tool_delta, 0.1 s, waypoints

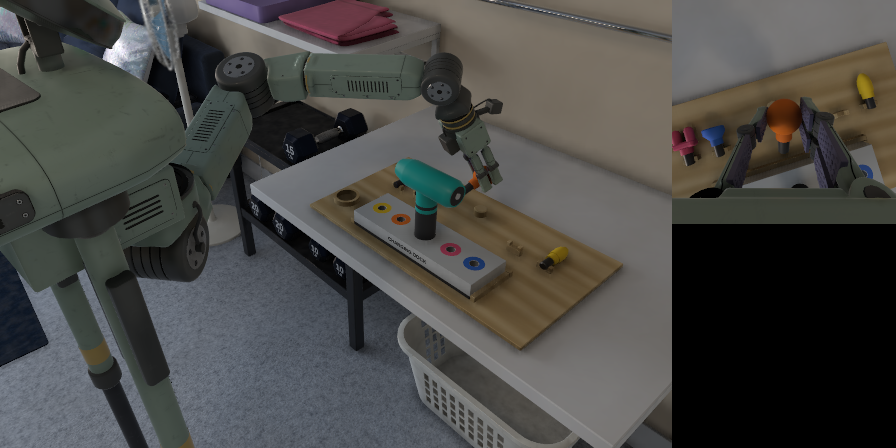R 268 607 992, 41 90 16, 37 -1 -93, 39. Base. Camera 738, -3 59 81, 100 5 0

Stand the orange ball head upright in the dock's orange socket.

R474457482494517509462 B501500501
